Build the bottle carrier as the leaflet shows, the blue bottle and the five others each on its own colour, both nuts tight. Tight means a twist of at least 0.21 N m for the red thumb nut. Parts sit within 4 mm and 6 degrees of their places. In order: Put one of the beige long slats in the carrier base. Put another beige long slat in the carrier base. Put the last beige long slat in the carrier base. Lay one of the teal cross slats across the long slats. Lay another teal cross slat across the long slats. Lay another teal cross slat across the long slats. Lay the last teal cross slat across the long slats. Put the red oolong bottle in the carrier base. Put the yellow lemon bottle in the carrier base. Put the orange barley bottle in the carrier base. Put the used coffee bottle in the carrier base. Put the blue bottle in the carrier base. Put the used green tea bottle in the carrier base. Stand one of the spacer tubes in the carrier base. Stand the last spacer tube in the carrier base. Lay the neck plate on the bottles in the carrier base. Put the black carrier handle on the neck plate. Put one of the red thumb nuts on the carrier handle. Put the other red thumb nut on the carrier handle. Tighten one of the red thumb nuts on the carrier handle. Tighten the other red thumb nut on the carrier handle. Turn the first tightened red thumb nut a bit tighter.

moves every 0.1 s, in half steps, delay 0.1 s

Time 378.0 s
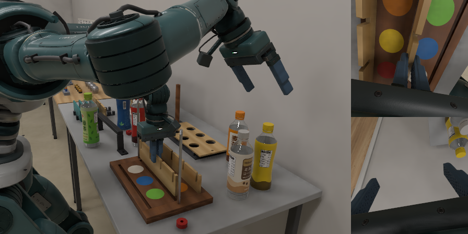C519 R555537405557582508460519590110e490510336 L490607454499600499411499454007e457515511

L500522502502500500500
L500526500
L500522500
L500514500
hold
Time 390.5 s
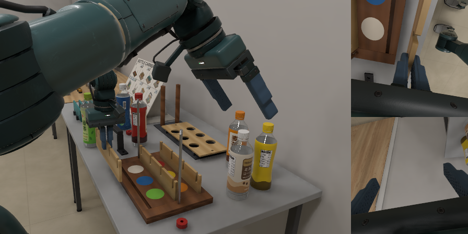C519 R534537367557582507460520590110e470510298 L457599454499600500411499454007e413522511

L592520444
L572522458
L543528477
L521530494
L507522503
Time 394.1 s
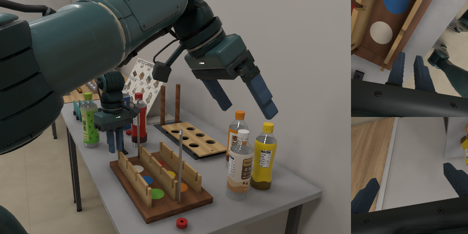C519 R534537367557582508460519589110e470510298 L453599460503600497437500422017e406522517

L395492578497436496500e375494567
L396494580499436496500e366492557
L398494582499436496500
L401494588499436496500
L404496593499434496500
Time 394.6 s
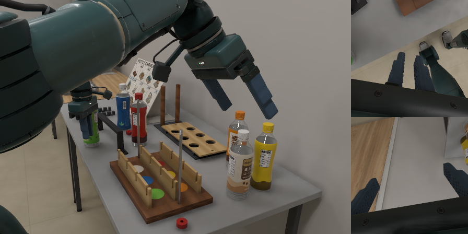C519 R534537367557582508460519589110e470510298 L427597481509600498490499401017e369521531

L411494598501434496500
L418494603502432498500
L423494610504432497500
L430494615504432497500
L439494620503432495500
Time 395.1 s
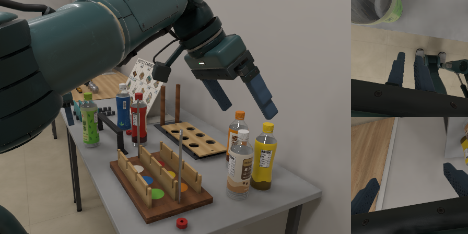C519 R534537367557582508460519589110e470510298 L406595508512599506549499413017e330519524

L448494624505432495500e429500461
L454494627506432497500e453504471
L463494628506434499500e479506485
L471494631506434499500e498504498
L477494632506436499500
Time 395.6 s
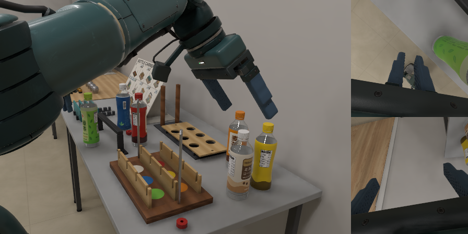C519 R534537367557582508460519590110e470510298 L395594542508598516590499457017e319520519

L482496633506436499500
L482498635506438501500
L484502634508438501500
L484508633508438501500
L485516630508438501500
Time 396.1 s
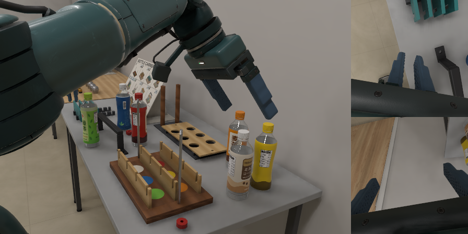C519 R534537367557582508460519590110e470510298 L390594576498598522599500513017e331520525

L487530616506444501500
L491548593504456501500e596510527
L494556560504472501500
L499550529
L501538506502498502500
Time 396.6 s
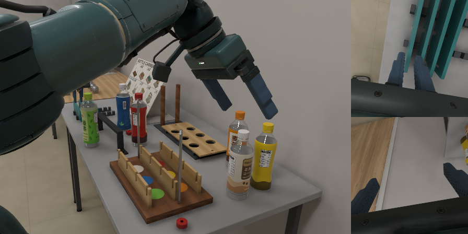C519 R534537367557582508460519589110e470510298 L388605597489597522589500546017e351523530

L502520500
hold
hold
hold
L502518502500502500500
L502534502
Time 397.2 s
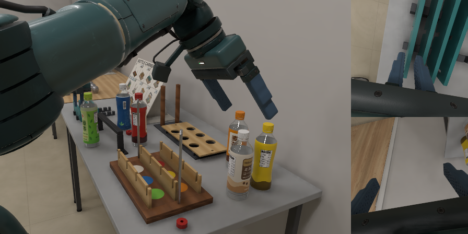C519 R534537367557582508460519590110e470510298 L388608597489597522589500546017e352524530

L502544502
L502538500
L500524500
hold
hold
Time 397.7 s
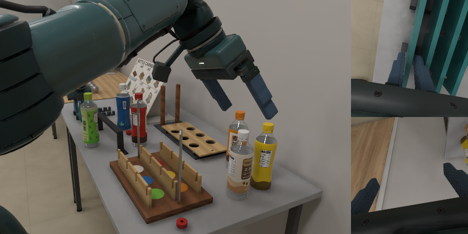C519 R534537367557582508460519590110e470510298 L388617597489597522589500545017e356528530

L500500500500500500483
L500500500
hold
hold
L500496500
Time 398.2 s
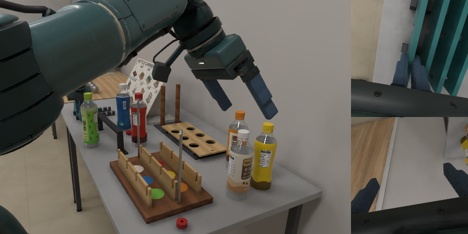C519 R534537367557582508460519590110e470510298 L388617597489597522589500545007e356528530

L500486500
L500472500
L500460500
L500450500
L500440500
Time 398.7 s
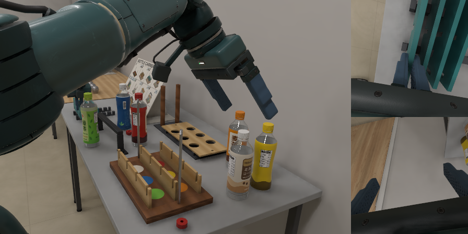C519 R534537367557582508460519590110e470510298 L388610597489597522589500545007e352524530

L500434500
L500444500
L500460500
L502480500
L500492500
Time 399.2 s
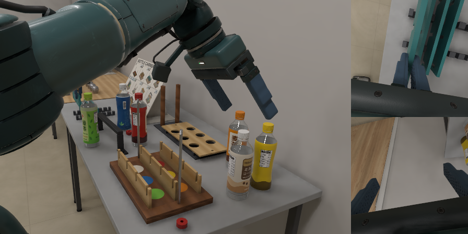C519 R534537367557582508460519590110e470510298 L388597597489597522589500545007e348521530

hold
hold
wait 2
L500502500
L500502498
hold
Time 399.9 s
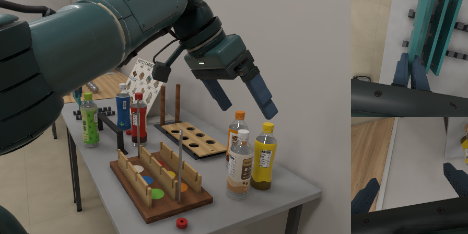C519 R534537367557582508460519589110e470510298 L388597597489597522589500545007e348521530

hold
hold
L502478498
L505452493500502500500
L512424478500506500500
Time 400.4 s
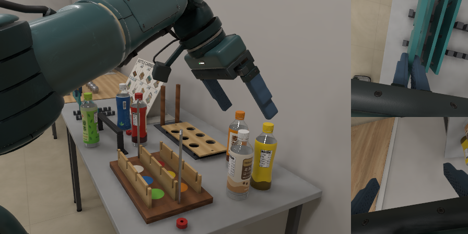C519 R534537367557582508460519589110e470510298 L388592596489597522590500545007e346519530

L524410462500510500500
L537406441500516500500
L548410423500520500500
L556418408500524500500
L558428401498526500500
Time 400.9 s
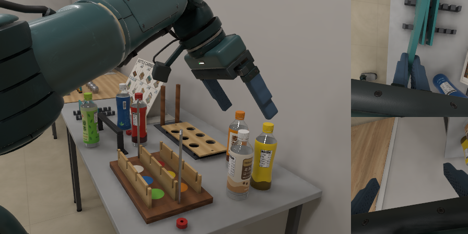C519 R534537367557582508460519590110e470510298 L398569580493597525595499531007e337517527

L564440396498526500500
L565448394498526500500
L569454389500528500500e523482504
L568458387498530500500e532476507
L568462387498530500500
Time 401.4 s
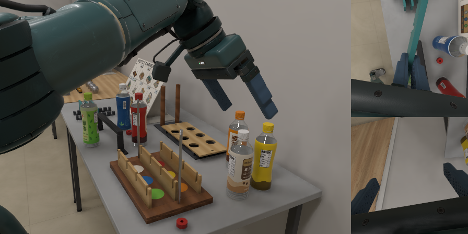C519 R534537367557582508460519590110e470510298 L414555552499596527600499506007e340513528

L568466387498528500500
L572472385498528500500
L572478383498530500500
L572484383500530500500
L572488383500530500500e587464498
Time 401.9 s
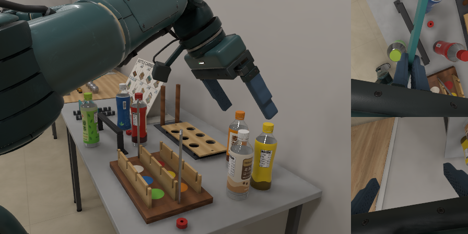C519 R534537367557582507460520590110e470510298 L432548523506596526598500480007e357507530

L570492383498530500500
L570496383498530500500
L570504383500530500500
L572510385500530500500
L572514385500530498500e605484462
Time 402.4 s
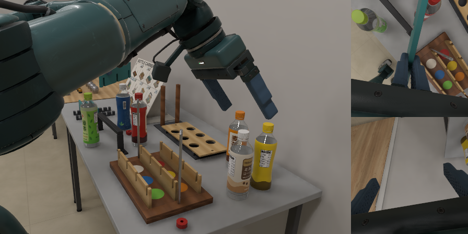C519 R534537367557582507460520590110e470510298 L450548492511596524589501455007e384500526

L570518385498530498500e604486452
L568524385500528498500e602492444
L568530387500528500500
L569534389500528500500
L567538389498528498500
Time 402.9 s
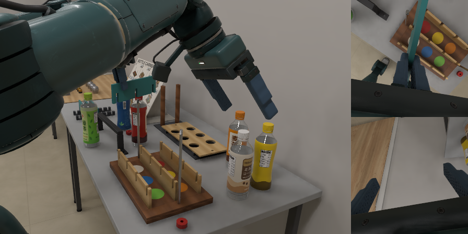C519 R534537367557582507460520590110e470510298 L467555463517597520575501433007e411499510

L567544391500528498500
L565550394500528498500
L564558396500528498500
L560566401500526498500
L556580410500524498500
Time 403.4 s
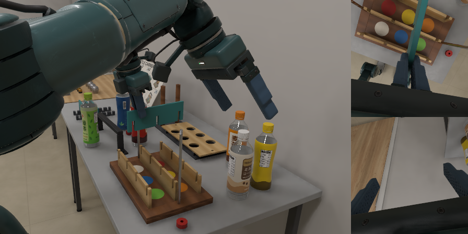C519 R534537367557582507460520590110e470510298 L483568434521597515556500417007e430507489

L550592423500520498500
L539600443500516498500
L525598465500510498500
L512580486
L506556499
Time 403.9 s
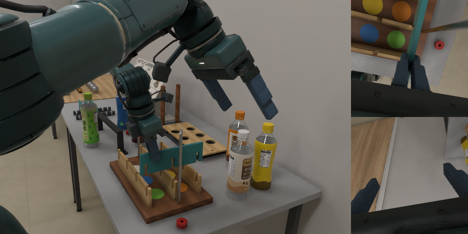C519 R534537367557582508460519590110e470510298 L492592420523597511546500411007e436522474

L503528504
hold
hold
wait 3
L502500502
hold
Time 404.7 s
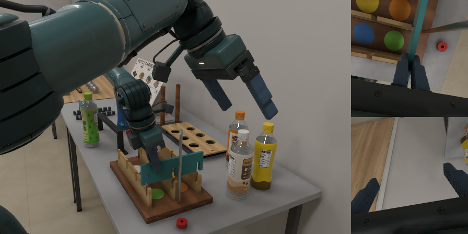C519 R534537367557582508460519590110e470510298 L492595421523597511546499411007e436524474

hold
hold
L500512500500502500500
L500526500e503508491
L502534500
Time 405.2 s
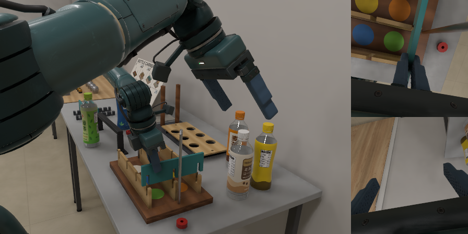C519 R534537367557582508460519590110e470510298 L492598421523597511545500411007e436525473

L502532500
L500530500
L500524500
L500520500
L500516500
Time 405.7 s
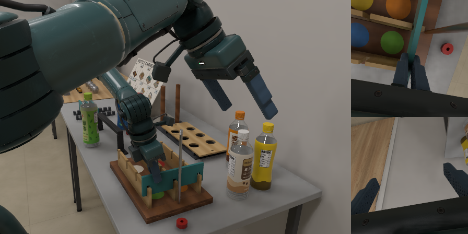C519 R534537367557582508460519590110e470510298 L493605421523597511545499411007e436529472

L500510500
hold
hold
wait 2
L500512500
L500526500
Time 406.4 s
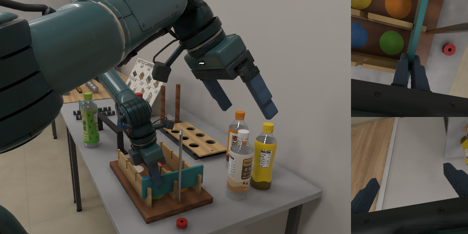C519 R534537367557582508460519590110e470510298 L493607421523597511546499411007e436530471

L500532500
L500526500
L500514500
L500506498
hold
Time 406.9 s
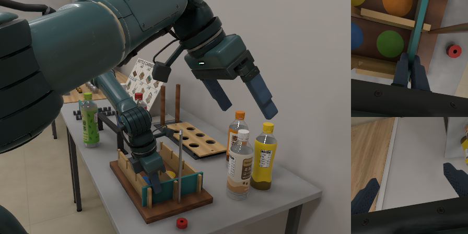C519 R534537367557582508460519590110e470510298 L493612421523597511545500411007e436533470

hold
L500502500500500500510
L500502500500500500509
hold
hold
L500488500
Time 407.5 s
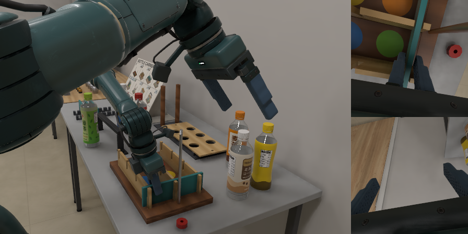C519 R534537367557582508460519590110e470510298 L493613421523597511546500411016e436533470

L500466500
L499452504
L496448511500498500500
L485452529500492500503
L470454554500486498500
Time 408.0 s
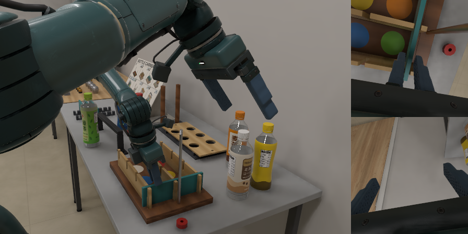C519 R534537367557582508460519590110e470510298 L492603422523597512547499411016e436526475

L457456580502480498500
L448454600504476497500
L443454609504474497500
L440454613502472498500e443454593
L440456613502472498500
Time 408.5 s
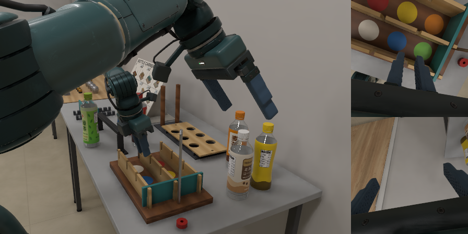C519 R534537367557582508460519589110e470510298 L480591446523596518563499422019e425516498

L440458613504472497500
L438458614504472499500
L436462616504472499500
L436464616504472499500
L437468618506470499500e406476556
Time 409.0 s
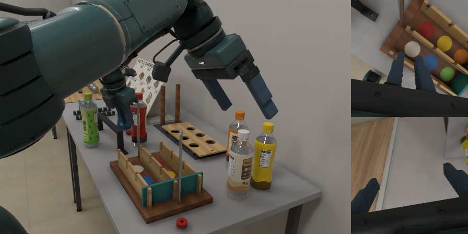C519 R534537367557582508460519589110e470511298 L464580475521594525580499440019e403509519

L435472618506470499500
L437476618506470499500
L435484618504472499500
L435488620504472499500
L435492618506470499500e402504518
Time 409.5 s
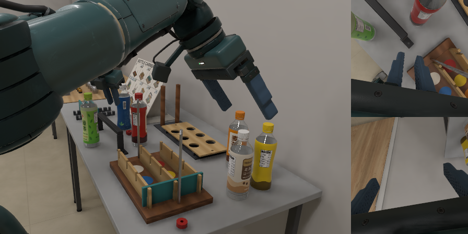C519 R534537367557582508460519589110e470510298 L447574506515593534593499462019e375508529

L435496618506470499500
L435502618506470499500
L433508621506470501500
L433512619506472501500
L434516616506472501500
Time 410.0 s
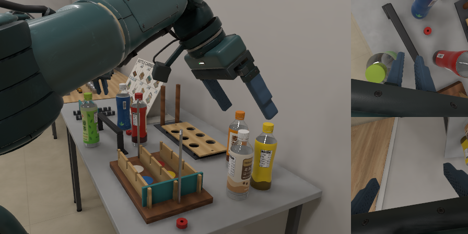C519 R534537367557582508460519589110e470510298 L430574537505591541599499489019e353512531

L436522616506472499500
L436526616506472499500
L434532614504472501500e477506494
L436534612506472501500
L438536612506472501500
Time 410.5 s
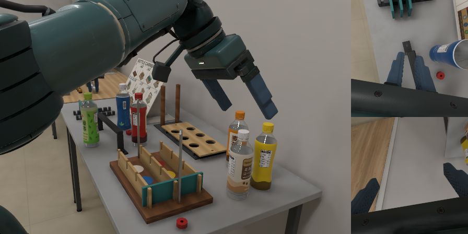C519 R534537367557582508460519590110e470510298 L414581567494590544599499514019e344515529

L437540610506472501500
L441544609506472501500
L443552605506474501500
L449562594504478501500
L460570576504482499500e558522507
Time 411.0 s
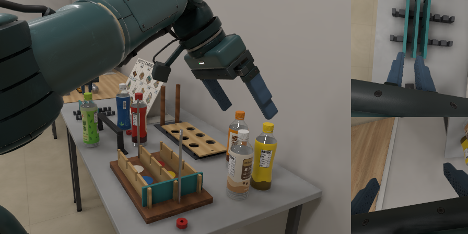C519 R534537367557582508460519590110e470510298 L398593596482588545592500538019e351519531

L476568549504488499500e553526503
L491556522e539524502
L501540504e524514500
Le510508500
L504504499500500500500
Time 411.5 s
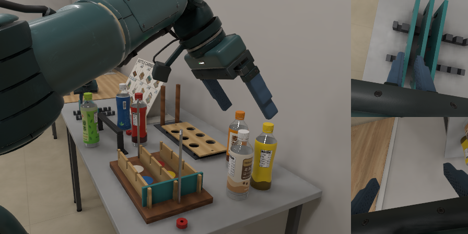C519 R534537367557582508460519589110e470510298 L393607604479587544589499545019e360524531

hold
L502500500
hold
L500502500
L498518498
L495534497
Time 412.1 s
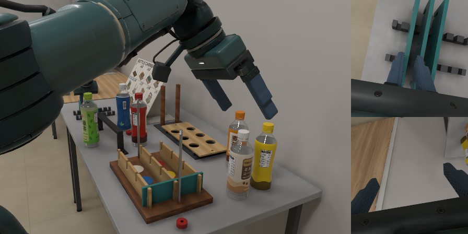C519 R534537367557582508460519590110e470510298 L393608604479587544589499545019e361524531

L495542497
L498540498
L500526500
hold
hold
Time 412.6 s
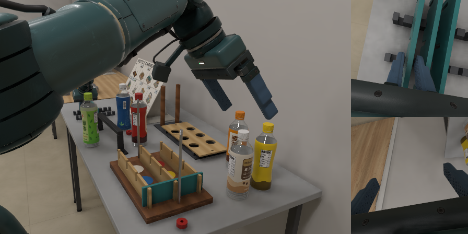C519 R534537367557582508460519590110e470510298 L392617604479587544589499545019e364528530

L500502500500500500481
hold
hold
L500500500
L500498500
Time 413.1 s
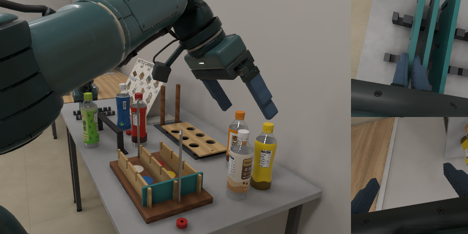C519 R534537367557582508460519590110e470510298 L392617604479587544589499545007e364528530

L500486500
L500472500
L500458500
L500452500
L500440500
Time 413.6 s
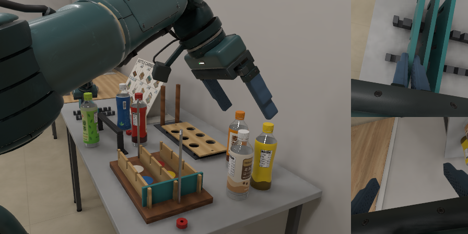C519 R534537367557582508460519590110e470510298 L393610604479587544589499545007e360524531

L500434500
L498442500
L500460500
L500480500
hold
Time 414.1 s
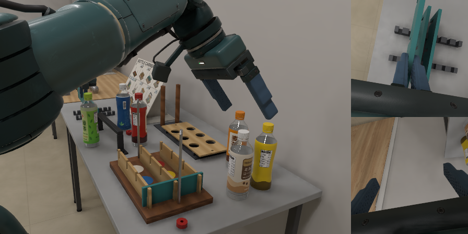C519 R534537367557582508460519590110e470510298 L392597604479587544589499545007e354520531

hold
hold
hold
hold
hold
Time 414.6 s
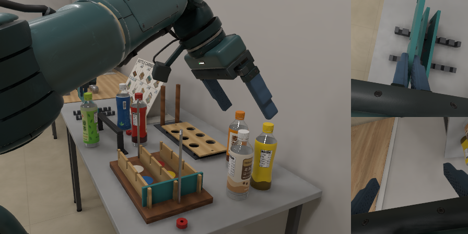C519 R534537367557582508460519589110e470510298 L392596604479587544589499545007e354520531

L508484488500504500500
L518468473500508500500
L532450448500514500500
L543442428498520500500
Re500500502 L555436414498524500500e462482492
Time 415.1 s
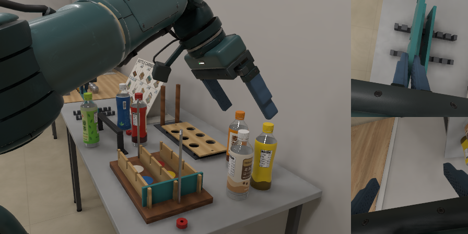C519 R534537367557582508460519590110e470510298 L397589596482587546593499538007e347517530

L559436405500526500500e470484493
L560434401500526500500
L560436401498528500500
L562436400498528500500
L562438398498528500500
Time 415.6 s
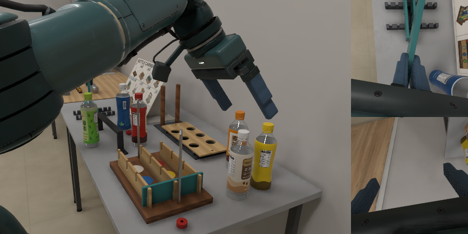C519 R534537367557582508460519590110e470510298 L412572572494587549599499515007e342514529

L564440396500528500500
L564444396500530502500
L565448394498530502500e546470507
L567450391498530500500e553460503
L567456389500530500500
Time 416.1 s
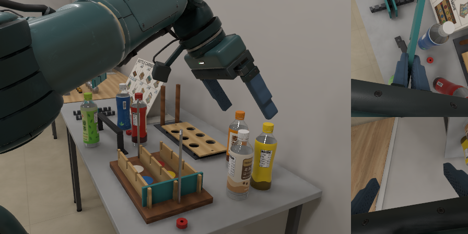C519 R534537367557582507460520589110e470510298 L428557544506587549599499489007e351508530

L566462388500530500500
L568468387498532500500
L570474387498532500500
L570478387500532500500e590462483
L570484383500532498500e591462477
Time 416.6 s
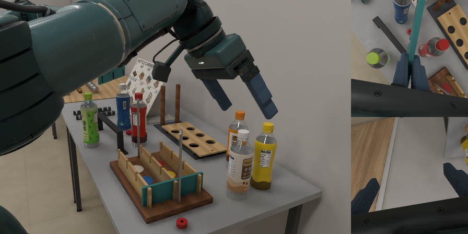C519 R534537367557582507460520590110e470510298 L445548515519587546592500461007e372498528

L570490383498532498500e592468470
L568498383498532500500e595478464
L570504383500532500500e598482455
L570510385500532500500e595488450
L568518385500532498500e592496444
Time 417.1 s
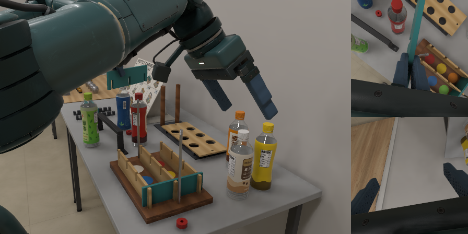C519 R534537367557582507460520590110e470510298 L463547485531587539578500437007e397492517

L566530386500532498500e588506443
L565542390500530498500e585518439
L561554394498528500500e579526438
L557572405500526500500e571538439
L549588417500524498500e561546443
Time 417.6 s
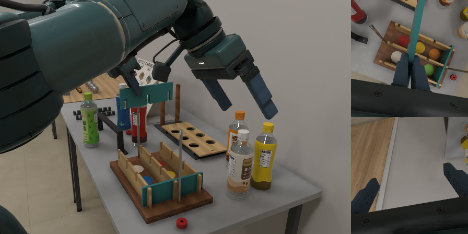C519 R534537367557582507460520590110e470510298 L479557456540587528558500419007e419497501

L540604435500520498500
L530614450500514498500
L519616470500510498500
L510606486
L504580497
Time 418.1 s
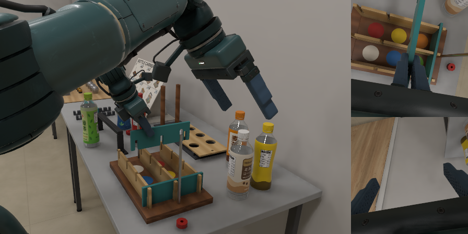C519 R534537367557582508460519590110e470510298 L487585441544587522546499411007e429514491

L500554500
L500528502500500500500
hold
hold
hold
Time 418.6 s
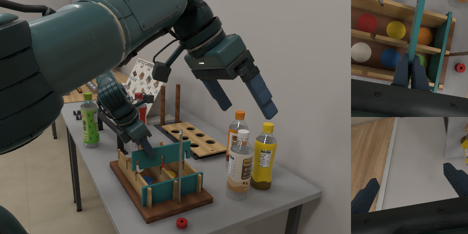C519 R534537367557582508460519589110e470510298 L488595441544587522546499411007e430518490

L500512500
L500526500
L498536500e503516493
L498534498e501514496
L498530498e501514496
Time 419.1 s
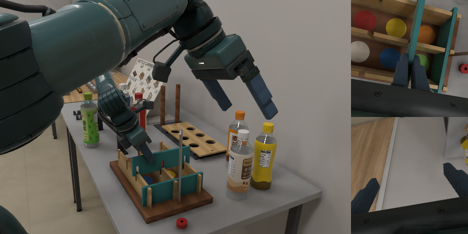C519 R534537367557582508460519590110e470510298 L488601441544587522546499411007e431522489

L498524500
L500520500
L500516500
L500510500
hold
